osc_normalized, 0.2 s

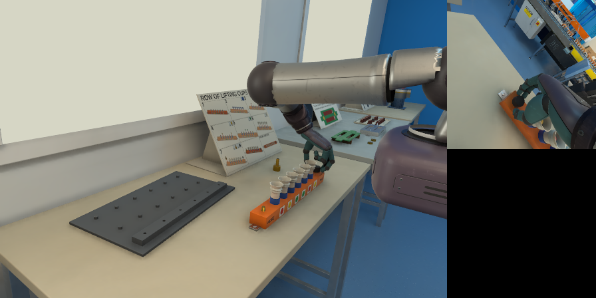R 382 -382 56, 1 1 -100, -95 -32 -1, 32, tips 15 23 124, 24 70 126, 6 70 125, -10 39 64, -22 39 59. Base. Camera 96 671 418, 51 -81 -29, -84 -55 6

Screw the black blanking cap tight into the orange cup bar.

[-0.004, 0.006, 0.003, 0.003, 0.006, 0.582, 0.34, 0.000, 0.000, 0.000, 0.000, 0.000, 0.000, 0.000, 0.000, 0.000, 0.000, 0.000, 0.008, 0.000, 0.000, 0.000, 0.000, 0.000, 0.000]
